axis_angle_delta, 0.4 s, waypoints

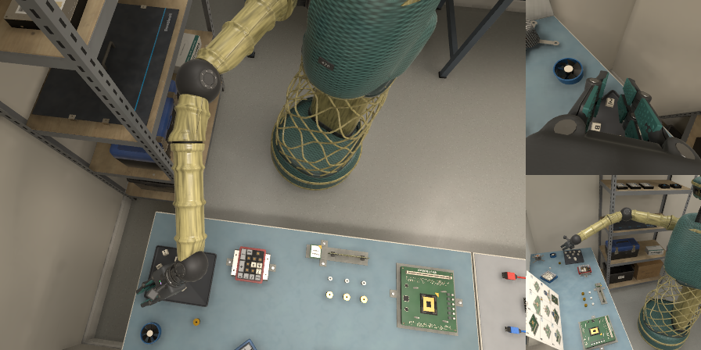R 1108 13 80, 69 -32 -65, -42 -91 1, 28. Base. Camera 874 268 1109, -26 -21 -94, -62 78 0

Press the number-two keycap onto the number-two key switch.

position: 0.9 -0.6 -1.3; rotation: -0.08 -0.35 0.93 1.8
base: 0.0 0.0 0.0
